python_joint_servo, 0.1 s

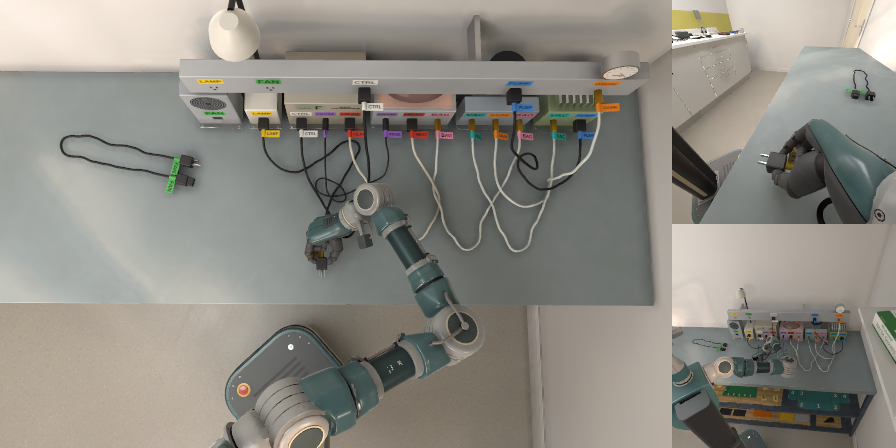R joints -45 59 33 95 117 -85 -53, 241 -385 900, -40 43 -81, 72 70 2, 9, tips 15 31 124, 16 65 125, 7 44 67, -9 40 60, -21 39 54. Torso joints 761. Base. Camera 163 -352 2125, 10 -9 -99, -67 -74 0
arm.servo_j([-0.778, 1.025, 0.571, 1.650, 2.040, -1.479, -0.930])
arm.gripper.move(0.009)
arm.move_thumb(0.015, 0.031, 0.124)
arm.move_index(0.016, 0.065, 0.125)
arm.move_middle(0.007, 0.044, 0.067)
arm.move_ring(-0.009, 0.040, 0.060)
arm.move_little(-0.021, 0.039, 0.054)
torso.move(0.761)
base.move(0.000, 0.000, 0.000)

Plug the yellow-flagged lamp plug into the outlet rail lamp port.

arm.servo_j([-0.803, 0.971, 0.609, 1.741, 2.020, -1.376, -0.784])
arm.gripper.move(0.000)
arm.move_thumb(0.019, 0.063, 0.109)
arm.move_index(0.021, 0.033, 0.110)
arm.move_middle(0.007, 0.044, 0.064)
arm.move_ring(-0.009, 0.041, 0.058)
arm.move_little(-0.021, 0.040, 0.052)
